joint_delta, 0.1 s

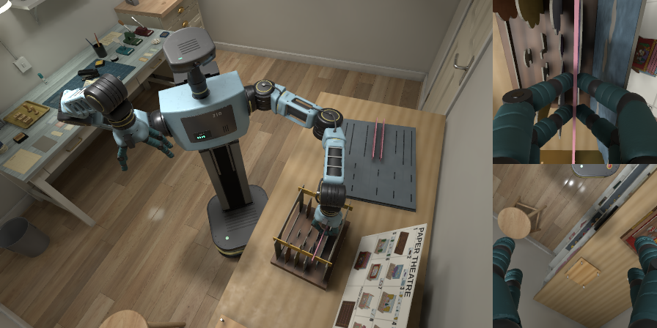R joints -21 147 64 81 -37 115 136, 367 -186 570, 0 0 -100, 0 100 0, 112, tips 19 -66 131, 19 66 131, -19 66 131, -19 -66 131. L joints 83 43 -78 71 -98 96 74, 573 292 205, 0 1 -100, 68 73 1, 0, tips 19 7 131, 19 -7 131, -19 -8 130, -19 7 131. Torso joints 770. Base. Camera 949 37 1162, -61 5 -79, 25 96 -13

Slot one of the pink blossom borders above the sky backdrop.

R500501500499500500500500i500500500m500500500 L499500500499500499499504t500504500i500496500m500496500r500504500 B500500500
